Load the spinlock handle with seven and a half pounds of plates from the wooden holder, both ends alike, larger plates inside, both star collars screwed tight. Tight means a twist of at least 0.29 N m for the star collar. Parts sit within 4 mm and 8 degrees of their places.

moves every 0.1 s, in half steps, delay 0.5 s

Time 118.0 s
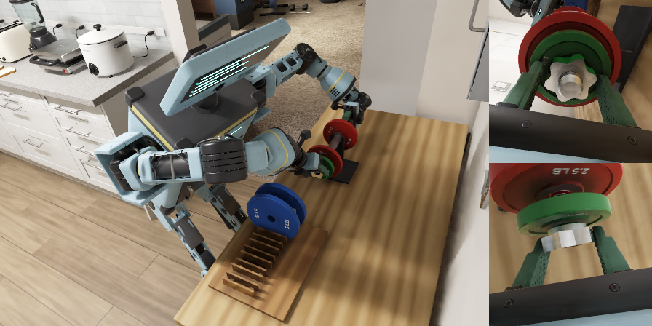C538 R539700479553578534581466452052e476618403 L571696531449500414496600503063e541649599

hold
L501500501500500500460
L501500501500500500460
L500500500500500500460
L501498499499500499490
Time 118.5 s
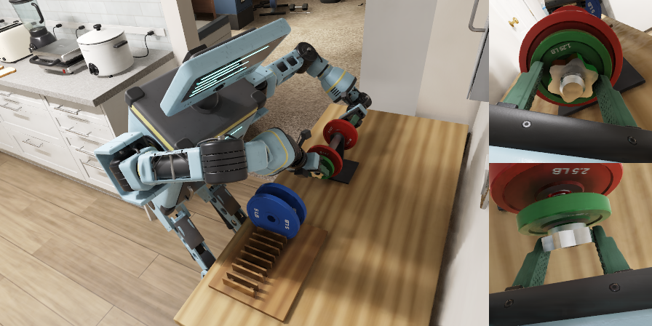C538 R539700479553578534581466452052e476618403 L571696530449500414437568537063e542647598

L501498499499500499490
L501498499500500500490
hold
hold
hold
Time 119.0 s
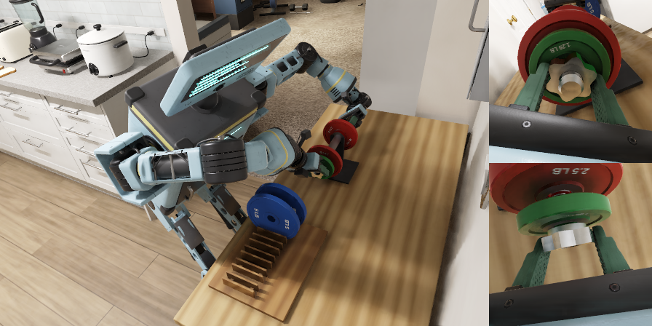C538 R539700479553578534581466452052e476618403 L571696531449500414437568538050e542647598

hold
R503498500e501500501 L501498499475500460500e494508505
Re501506499 L501498499452500419500
L501498499445500405500
L500498497446502406500
L500500497445502407500
L499500499445502407500
R504498499 L500502500446502406500
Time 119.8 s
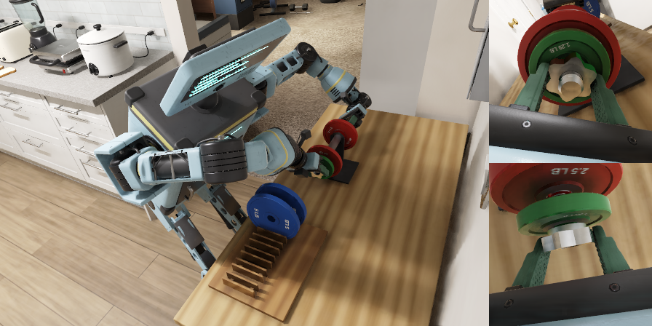C538 R539700480553578534581466452052e476618403 L571696531449500414446577533050e542648598

L500502500446502406500e494510502
L500504500445502407500
R503498500 L501504499446502409500
Re501500501 L501506499446502406500e494512502
Re500510492 L501506499446500406500
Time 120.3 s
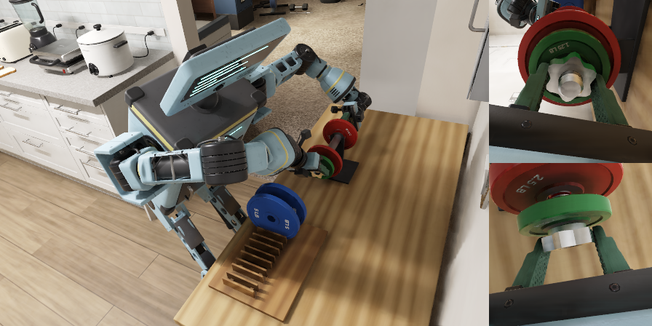C538 R539700480553578534581466453052e476619402 L571695531449500414531593482049e541649599

R504500499 L501508499446500406500
L504508499447500408500
L504508499453500414500
L504508499460498428514
L504508499478498458500
